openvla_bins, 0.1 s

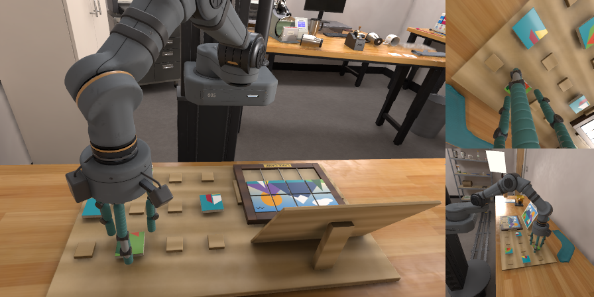R -176 168 518, -8 82 56, -18 -57 80, 72. Base. Camera 483, 8 -82 -56

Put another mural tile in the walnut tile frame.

128 128 128 128 128 128 96 128 128 128
